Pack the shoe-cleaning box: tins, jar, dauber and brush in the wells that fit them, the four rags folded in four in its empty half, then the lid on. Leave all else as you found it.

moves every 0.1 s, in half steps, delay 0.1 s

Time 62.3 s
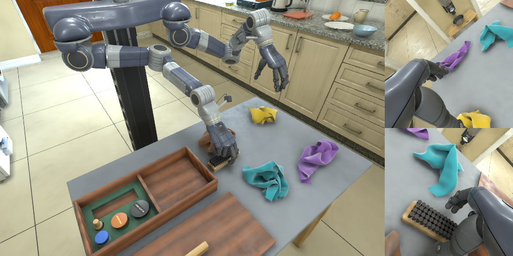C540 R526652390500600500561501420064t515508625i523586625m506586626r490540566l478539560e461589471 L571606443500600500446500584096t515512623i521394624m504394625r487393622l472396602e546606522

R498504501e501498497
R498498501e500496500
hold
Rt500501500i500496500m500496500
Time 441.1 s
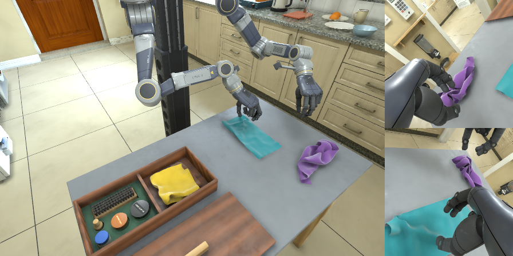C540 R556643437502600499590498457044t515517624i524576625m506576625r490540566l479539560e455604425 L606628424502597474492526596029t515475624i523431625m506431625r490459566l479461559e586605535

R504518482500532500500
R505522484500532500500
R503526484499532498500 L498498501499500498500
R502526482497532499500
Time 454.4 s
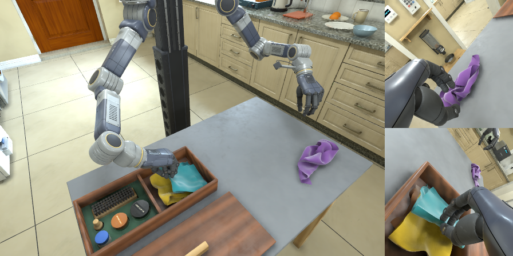C540 R475643360523597492582486555000t517541623i524555625m506555625r490543556l478542551e421589418 L606627424503596474488526596029t515475624i523431625m506431625r490459566l479461559e586606535

R485512492
R485510494498500501500
R491506497
hold
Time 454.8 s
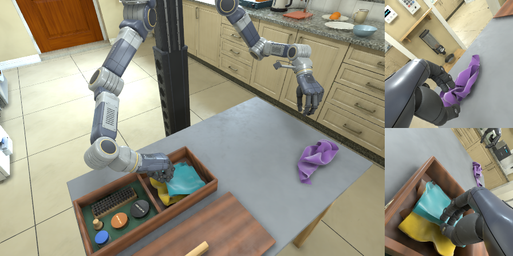C540 R472646358523597490582486556000t517541623i524555625m506555625r490543556l478542551e422589418 L606627424503596474488526596029t515475624i523431625m506431625r490459566l479461559e586606535

hold
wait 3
R501498504
hold
hold
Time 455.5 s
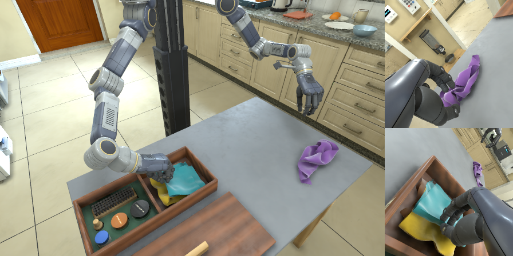C540 R472646358523597490582486556000t517541623i524555625m506555625r490543556l478542551e422589417 L606627424503596474488526596029t515475624i523431625m506431625r490459566l479461559e586606535

hold
R499504503
R499510503
R499514503498500501500
R497514503
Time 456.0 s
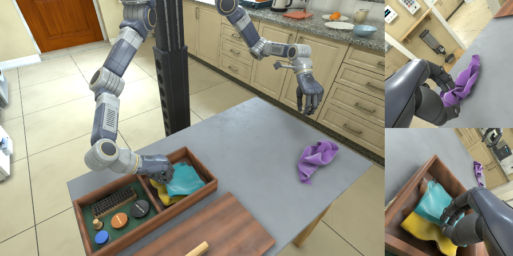C540 R472648358523597490582486556000t517541623i524555625m506555625r490543556l478542551e423589417 L606627424503596474488526596029t515475624i523431625m506431625r490459566l479461559e586606535

R497514503
R499512503499500503500
R499506503
hold
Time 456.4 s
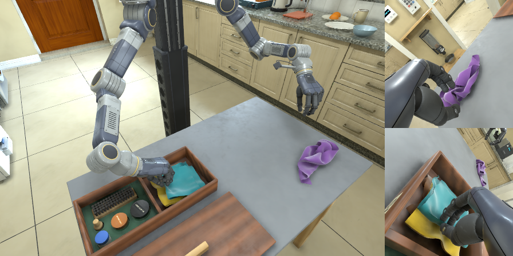C540 R471651358522597489582488556000t517541623i524555625m506555625r490543556l478542551e423590418 L606627424503596474488526596029t515475624i523431625m506431625r490459566l479461559e586606535

hold
Rt500514494i498492497m500493496
Rt499503498i499500499m500500499r500500503l501498502
Rt498491501i499508500m500509500r500497505l500499505
Rt498487501i500511500m500511501r500498505l500498505
Rt499487502m500510501
Rt500493501r500500502l500500502
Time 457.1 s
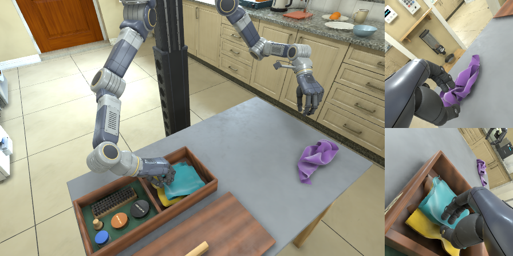C540 R471651358522597489582488556014t515534624i523562625m506562625r490540561l478540555e423590418 L606627424503596474488526596029t515475624i523431625m506431625r490459566l479461559e586606535

Rt500498500m500501500r500500502l501500502
Rr500500502
Rr500500502l500500502
Rr500500502l500500502
hold
Rr500500501
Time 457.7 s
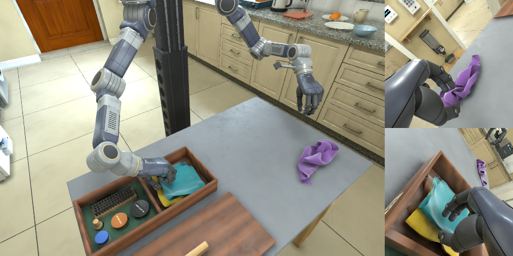C540 R471651358522597489582488556024t515527624i524566625m506566625r490540566l478539560e423590418 L606627424503596474488526596029t515475624i523431625m506431625r490459566l479461559e586606535

hold
R499492504
R499482503
R499474503
R499470503e491488497
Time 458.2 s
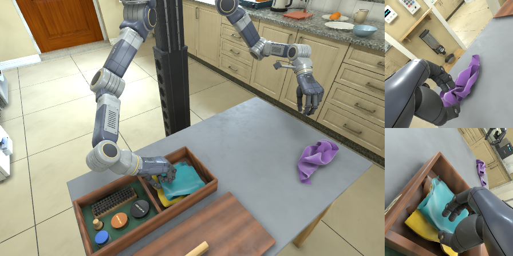C540 R471650358521597489582488556024t515527624i524566625m506566625r490540566l478539560e423590418 L606627424503596474488526596029t515475624i523431625m506431625r490459566l479461559e586606535

R501470504e490488495
R501470504
R506468504500508500500
R511466509501520502500
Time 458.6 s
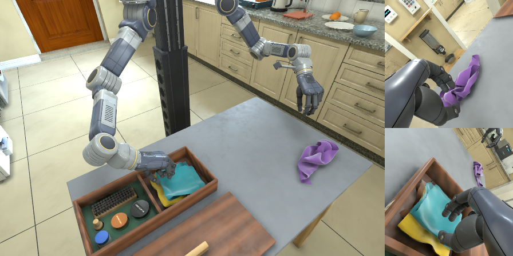C540 R471643358521597489582488556024t515527624i524566625m506566625r490540566l478539560e420588418 L606627424503597474488526596029t515475624i523431625m506431625r490459566l479461559e586606535

R515466512501530504500
R517464513503534503500
R518462515503532503500
R518464515501532504500e478508522
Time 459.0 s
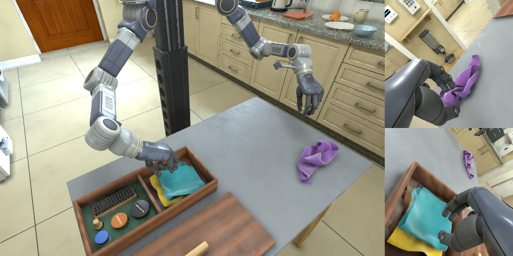C540 R475635360516598486593490535024t515527624i524566625m506566625r490540566l478539560e413592425 L606627424503596474488526596029t515475624i523431625m506431625r490459566l479461559e586606535

R514472510501526502500
R506486506
hold
hold
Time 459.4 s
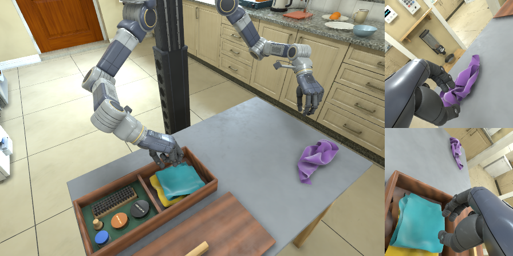C540 R477630362512598485597491521024t515527624i524566625m506566625r490540566l478539560e411593427 L606627424503596474488526596029t515475624i523431625m506431625r490459566l479461559e586606535

L511506502500486506500t500498500m500501500
L527512504502470512500t501493499i500503500m500504499r500500499l500500499
L531516504500466513500t500498500i500501500m500501500r500501500l501500500
L530516502500466513500t501493499i500504500m500504499r500500499l500500499
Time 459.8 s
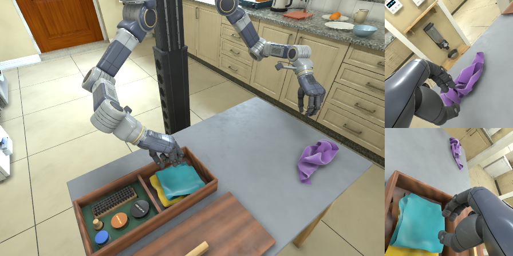C540 R477630362513598485597491521024t515527624i524566625m506566625r490540566l478539560e411593428 L610629424501597475472524593023t515471624i523433625m506433625r490460565l478461559e584608534

L530514502502466512500t500499500i500501500m500501500r500500501l500500501
L530514502501468510500t500494498i500504499m500504499r500500499l500500499
L530514502499468511500t499504501i500499500m500499501r500500501l500500501
L531514504500466513500m500498501e501500485
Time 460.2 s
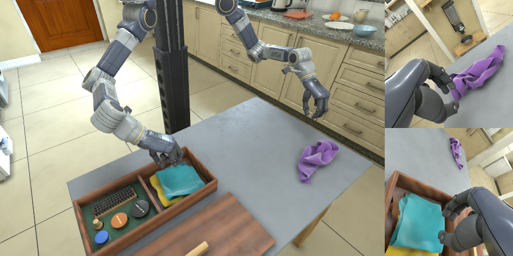C540 R477630362513598485597491521024t515527624i524566625m506566625r490540566l478539560e411593428 L616632424499597476451521585018t516468623i523435625m506436624r490460566l479461559e582609532

L528516503502466512500
L528518501499466511500
R501498502 L523522501497468509500
L519526500495470510500
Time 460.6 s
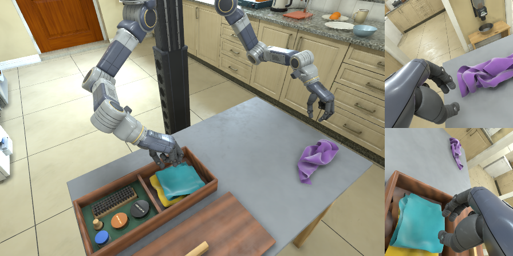C540 R477630362513598485597491521024t515527624i524566625m506566625r490540566l478539560e411593427 L624637424496597474426514566024t515472624i523434625m506434625r490460566l478461560e581610527

L517528501492472509500
L516530499492472509500
L516530497492470509500
L514532497492470509500
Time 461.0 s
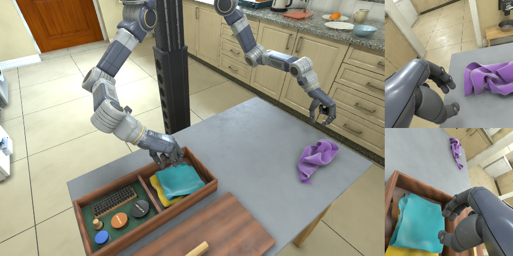C540 R477630362513598485597491521024t515527624i524566625m506566625r490540566l478539560e411593427 L627643424495595469414511550024t515472624i523434625m506434625r490460566l478461560e578612525

L515532499492472509500
L515528499492474507500
L508516499495484504500
L501504502
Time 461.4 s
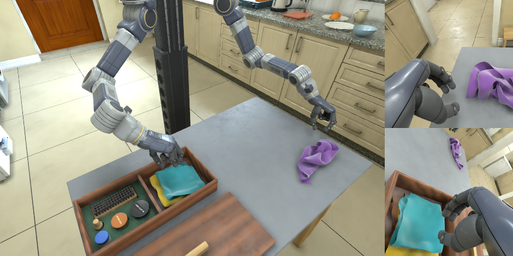C540 R477630362513598485597491521024t515527624i524566625m506566625r490540566l478539560e411593427 L631650422496593462404507528024t515472624i523434625m506434625r490460566l478461560e575613522

L499498503500498500500
hold
hold
hold
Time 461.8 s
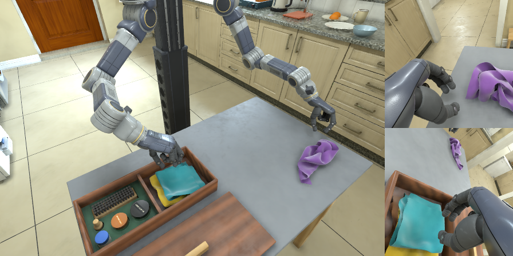C540 R477630362513598485597491521024t515527624i524566625m506566625r490540566l478539560e411593427 L631650422496592462404507527024t515472624i523434625m506434625r490460566l478461560e575613521

hold
L501500502
L503500503
hold
L501498502
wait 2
L503506497501508502500
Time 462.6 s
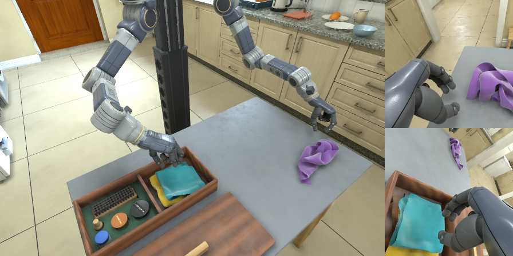C540 R477630362513598485597491521024t515527624i524566625m506566625r490540566l478539560e411593427 L631650422496592462404507527024t515472624i523434625m506434625r490460566l478461560e575613521

L506514492502516506500
L507518489502518506500e528480495
L507516489502518506500
L506514492502518506500
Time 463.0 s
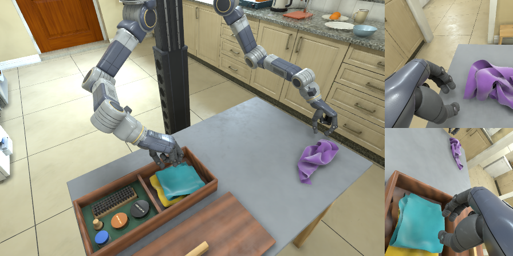C540 R477630362513598485597491521024t515527624i524566625m506566625r490540566l478539560e411593427 L632653420490593464407504536024t515472624i523434625m506434625r490460566l478461560e579610521

L503512491502516506500
L499508490501510502500
L496504489
L492504490
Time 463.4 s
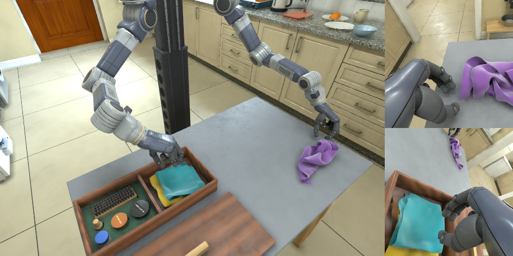C540 R477630362513598485597491521024t515527624i524566625m506566625r490540566l478539560e411593427 L632656418483593467411500546024t515472624i523434625m506434625r490460566l478461560e582607518

L492504490
L492502488
L492500488
L492502490
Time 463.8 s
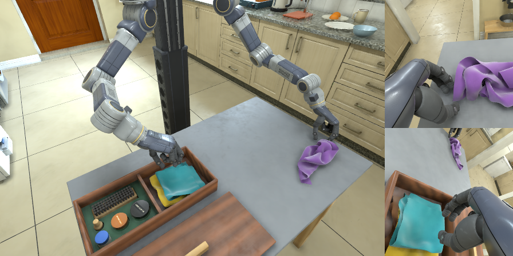C540 R477630362513598485597491521024t515527624i524566625m506566625r490540566l478539560e411593427 L631657415483593467411500546024t515472624i523434625m506434625r490460566l478461560e582607516

L492502490
L496500495
hold
hold
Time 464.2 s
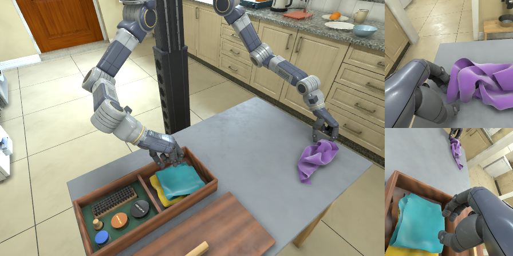C540 R477630362513598485597491521024t515527624i524566625m506566625r490540566l478539560e411593427 L629658412483593467411500546024t515472624i523434625m506434625r490460566l478461560e582606514

Lt500495500i500503500m500504500
Lt500494500i500504500m500505500
Li500504500m500505500
Lt500495500i500504500m500505500
Lt500496500i500504500m500505500
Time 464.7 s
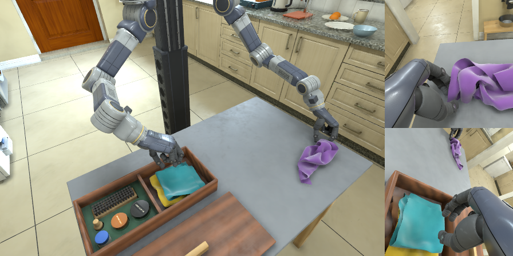C540 R477630362513598485597491521024t515527624i524566625m506566625r490540566l478539560e411593427 L629658413483593467411500546013t515467624i523438625m506439625r490460566l478461560e582606514

Lt500496500i500504500m500505500
Lt500495500i500504500m500505500
Lt500495500i500505500m500506500
Lt500495500i500505500m500506500
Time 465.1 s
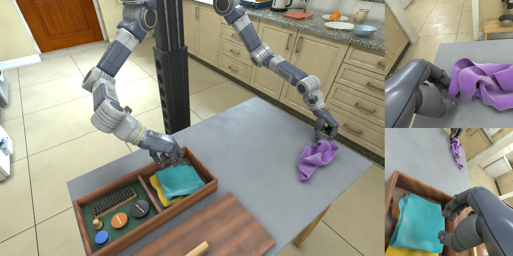C540 R477630362513598485597491521024t515527624i524566625m506566625r490540566l478539560e411593427 L629658413483593467411500546002t515461625i524443625m506446626r490460566l478461560e582606514

Lt500494500i500505500m500506500
Li500505500m500506499
Lt500494499i500506499
Lt500495498i499504499m500504498
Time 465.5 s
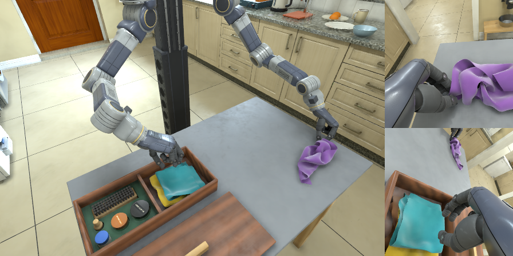C540 R477630362513598485597491521024t515527624i524566625m506566625r490540566l478539560e411593427 L629658413483593467411500546000t515460626i524447626m507449627r490460566l478461560e582606514

Lt501488496i498505498m499507496r500500499l501500499
Lt502481493i497508496m499510494r500500497l501500497
Lt502477492i497510496m498512494
Lm498511494r500500497l501500497
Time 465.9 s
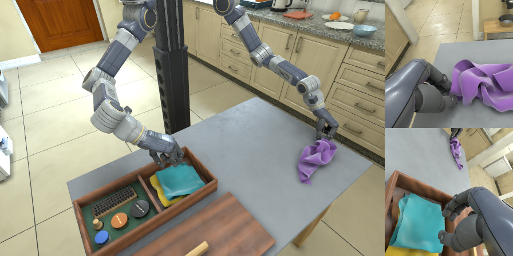C540 R477630362513598485597491521024t515527624i524566625m506566625r490540566l478539560e411593427 L629658413483593467411500546000t515459625i524448626m507450626r490460564l479461558e582606514

Lr500500497
Lr500500497l500500498
Lr500500497l500500498
Lr500500497l500500498
